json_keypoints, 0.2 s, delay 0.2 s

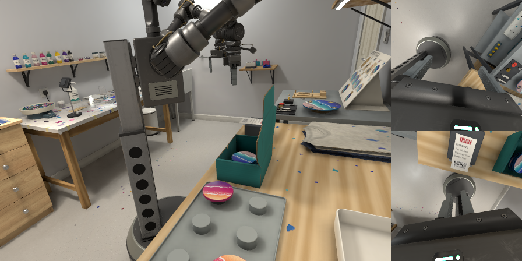R 372 -140 258, 0 0 -100, -24 -97 0, 21. L 441 220 269, 0 0 -100, 90 -43 0, 110. Base. Camera -33 -1114 449, 19 91 -37, 97 -24 -8
{"right": {"points": [372.6, -140.3, 377.6, 377.3, -120.6, 257.6, 367.4, -160.0, 257.6]}, "left": {"points": [441.0, 219.8, 389.3, 499.8, 192.4, 269.2, 382.2, 247.7, 269.4]}, "base": [0.0, 0.0, 0.000]}

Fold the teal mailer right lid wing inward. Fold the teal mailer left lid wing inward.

{"right": {"points": [371.3, -140.0, 378.2, 376.2, -120.3, 258.2, 366.3, -159.7, 258.2]}, "left": {"points": [439.6, 220.1, 389.9, 498.5, 192.7, 269.9, 380.9, 248.0, 269.9]}, "base": [-90.2, 0.1, -0.001]}
